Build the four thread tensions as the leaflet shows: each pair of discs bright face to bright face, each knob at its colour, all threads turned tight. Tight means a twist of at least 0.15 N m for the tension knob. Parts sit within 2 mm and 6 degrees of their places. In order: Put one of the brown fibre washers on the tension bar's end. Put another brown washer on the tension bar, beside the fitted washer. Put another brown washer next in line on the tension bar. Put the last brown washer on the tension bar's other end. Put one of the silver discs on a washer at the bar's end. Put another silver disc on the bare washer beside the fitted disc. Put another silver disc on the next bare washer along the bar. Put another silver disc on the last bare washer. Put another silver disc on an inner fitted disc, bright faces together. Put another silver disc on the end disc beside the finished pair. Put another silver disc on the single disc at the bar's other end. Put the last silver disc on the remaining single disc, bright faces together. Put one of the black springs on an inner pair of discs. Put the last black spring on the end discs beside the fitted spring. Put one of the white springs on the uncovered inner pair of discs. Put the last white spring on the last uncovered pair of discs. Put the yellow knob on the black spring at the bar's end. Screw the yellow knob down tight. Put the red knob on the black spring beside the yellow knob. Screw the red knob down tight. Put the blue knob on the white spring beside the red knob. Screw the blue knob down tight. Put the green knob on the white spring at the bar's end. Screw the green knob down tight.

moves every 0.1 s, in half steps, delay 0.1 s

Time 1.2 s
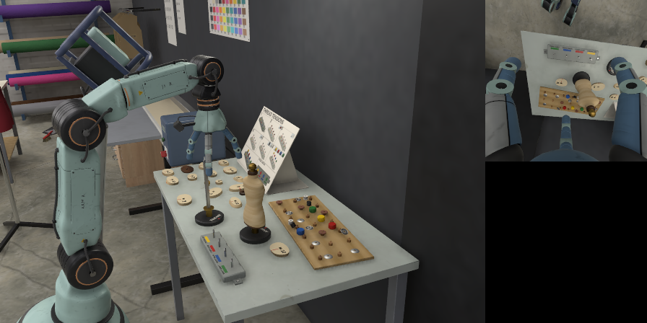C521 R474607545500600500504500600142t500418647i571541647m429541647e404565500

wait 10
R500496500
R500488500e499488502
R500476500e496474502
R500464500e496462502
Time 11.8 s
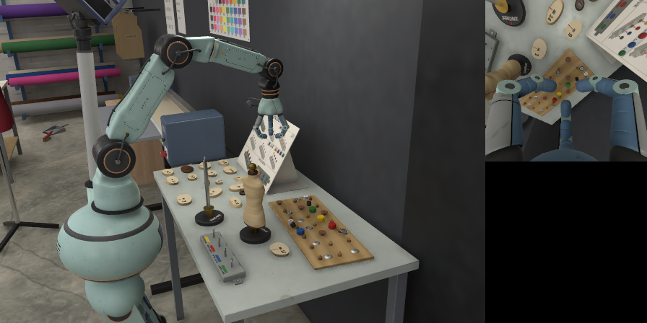C521 R522626642499600500589501545034t500475633i522512633m478512633e447540607

R515572497501510498500
R513570498500508500500
R513568498500506500500
R510568499500506500500
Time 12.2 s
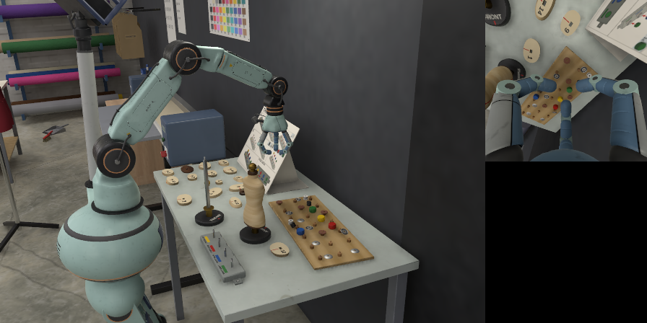C521 R525643642499600500592501538034t500475633i522512633m478512633e453545609

R508570498501506498500
R505572498
R504568500500502500500
R503558499500502500500
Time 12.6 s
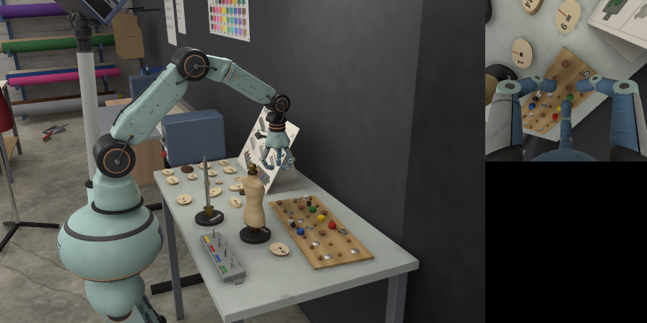C521 R527658642499600500593501536034t500475633i522512633m478512633e458551611

R503544499
R500528500
R498516499
R500506500
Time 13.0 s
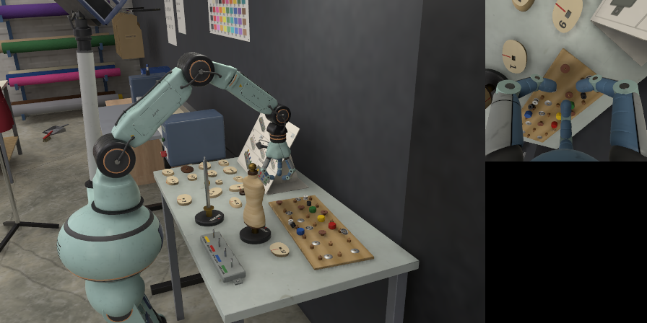C521 R527664642500600500593500535034t500475633i522512633m478512633e461554612

R500502500
hold
hold
R502512497
R503526495
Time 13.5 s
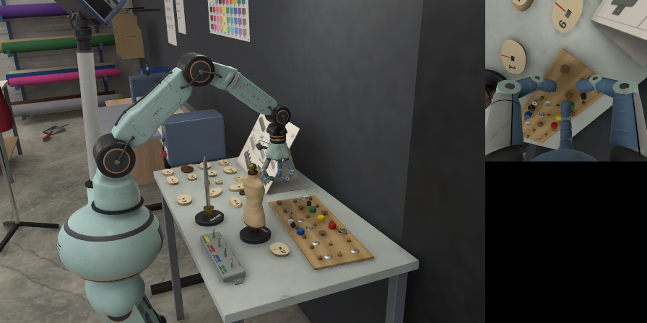C521 R527665642500600500593500536034t500475633i522512633m478512633e461555612

R503542495
R502548497
R500546500
R500538500
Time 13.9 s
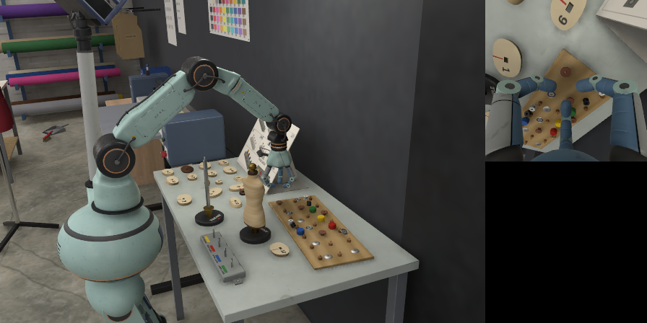C521 R527673641500600500593500535034t500475633i522512633m478512633e465560613

R500526500
R500516500
R500510500
hold
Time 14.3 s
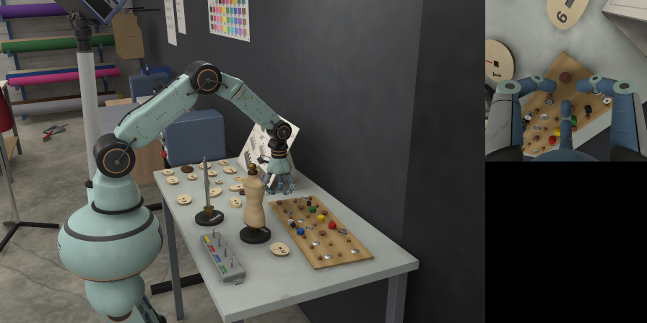C521 R528678641500600500593500535034t500475633i522512633m478512633e466562614

hold
R500500500
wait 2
R500516500
R500532500
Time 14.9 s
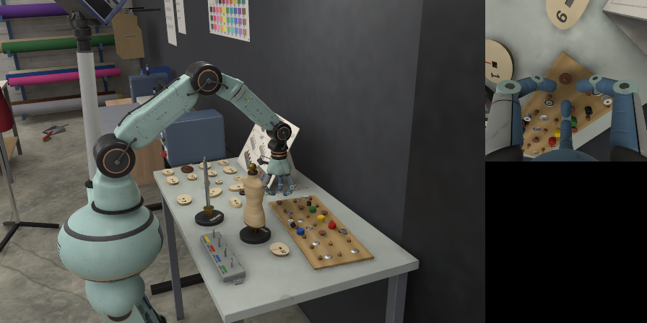C521 R528680641500600500593500535034t500475633i522512633m478512633e467563614

R500538500
R500534500
R498524499
R498516499
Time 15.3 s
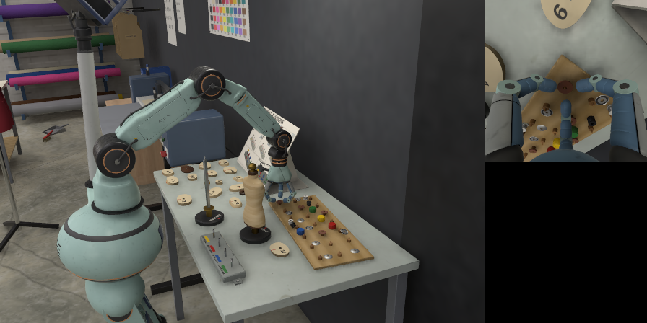C521 R527687641500600500593500535034t500475633i522512633m478512633e469567615

R500506500
hold
hold
Rt500505500i496498500m504498500
hold
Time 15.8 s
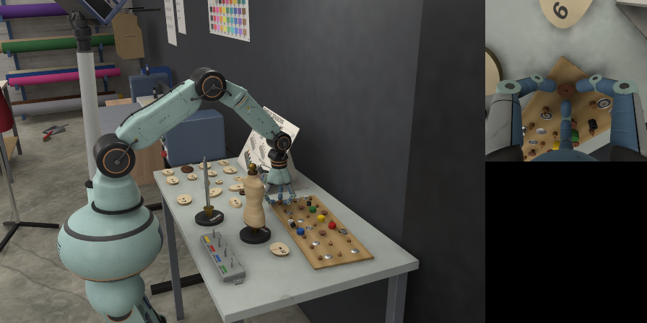C521 R527688641500600500593500535032t500476633i521512633m479512633e469567615

Rt500505500i496498500m504498500
Rt500503500i496497500m504497500
Rt500503500i496497500m504497500
Rt500503500i496497500m504497500
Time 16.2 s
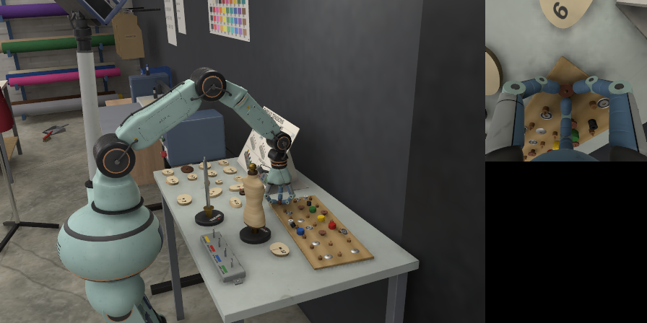C521 R527688641500600500593500535020t500482633i516509633m484509633e469567615

Rt500499500i495498500m505498500
Rt500501498i498499498m502499498
Rt500503497i495498496m505498496
hold
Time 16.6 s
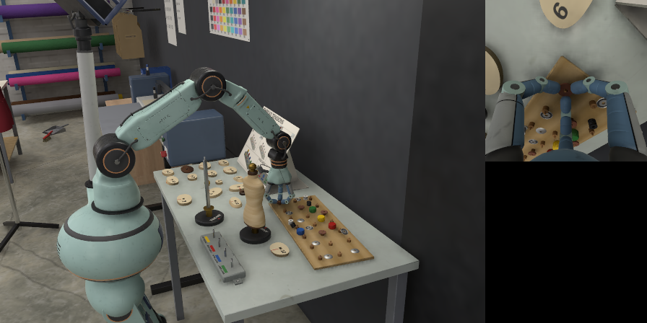C521 R527688641500600500593500535019t500482632i515509632m485508632e469567615

Rt500504498i495497497m505497497
Ri495496496m506497496
Rt500505498i494496496m507496496
Rt500505497
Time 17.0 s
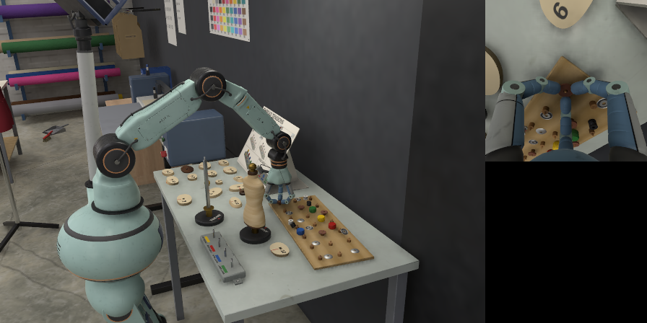C521 R527688641500600500593500535019t500482632i514509632m485508632e469567615

hold
R500500500
R500492500
R500482500
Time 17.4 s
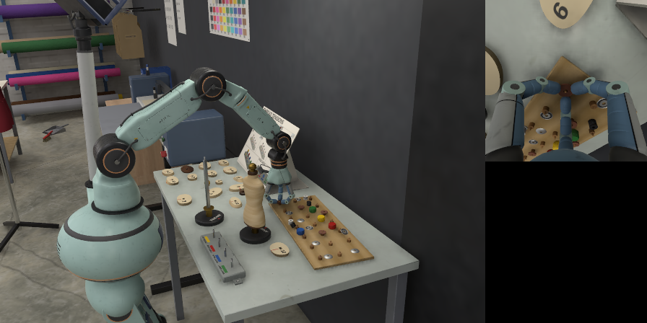C521 R527687641500600500593500535018t500482632i514509632m485508633e469567615

R498472499
R494464494
R483454481i494495496m507497495
R472442468
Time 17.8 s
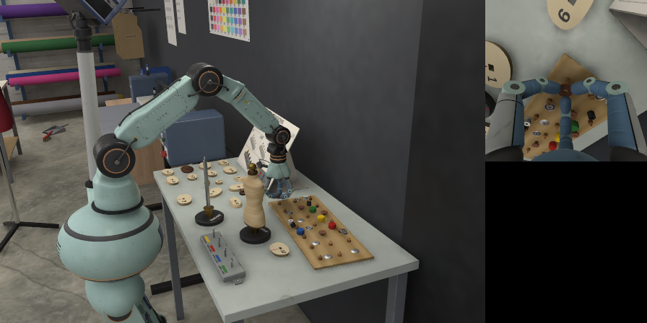C521 R525678638500600500594500535018t500482632i514509632m485508632e465561613

R455428454
R441418446
R433414444
R428412445
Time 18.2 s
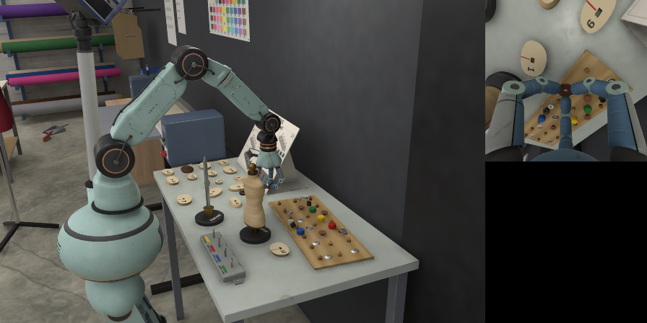C521 R512660626501600501593499536018t500482632i514509632m485508632e452543605

R421414453
R413414458i495494495
R407422461
R408434464
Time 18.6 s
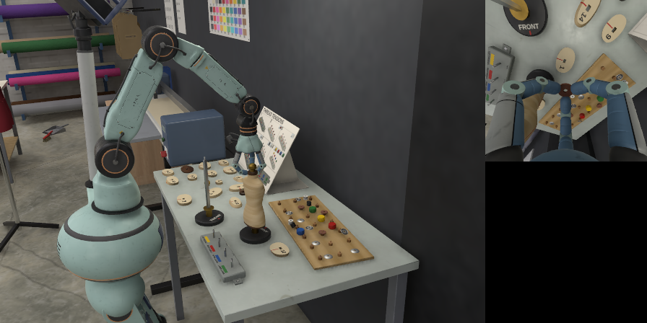C521 R496645618501600501593499536018t500482632i515508632m485508632e431529596

R412446464
R424464459
R432480450
R441494441
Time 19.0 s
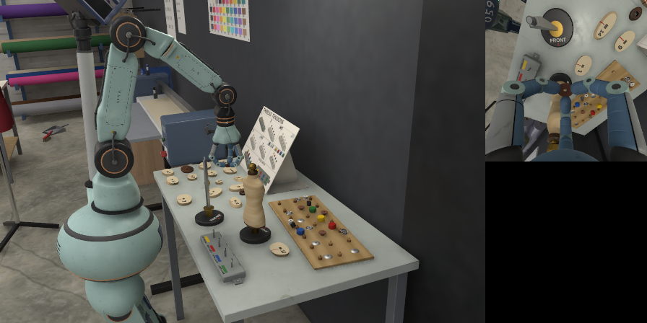C521 R477636607501600501593499536018t500482632i515508632m485508632e412522589

R455510438
R467524436
R479540435
R485554437
